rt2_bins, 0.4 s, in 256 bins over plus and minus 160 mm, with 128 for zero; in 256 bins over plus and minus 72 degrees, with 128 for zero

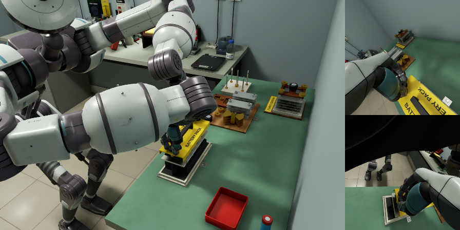R 726 -114 137, 2 1 -100, -80 60 -1, 16, tips 20 41 153, 34 76 154, 8 77 154. L 729 80 137, 1 -1 -100, -37 -93 1, 15, tips 21 -39 153, 34 -75 154, 9 -75 154. Base. Camera 1040 -680 674, -40 74 -54, 89 45 -5

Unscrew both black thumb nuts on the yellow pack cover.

0 128 128 129 128 128 180 226 128 121 130 129 132 129 128 131 129 128 127 128 128 128 179 226 127 135 130 129 125 129 128 125 129 128 128 128
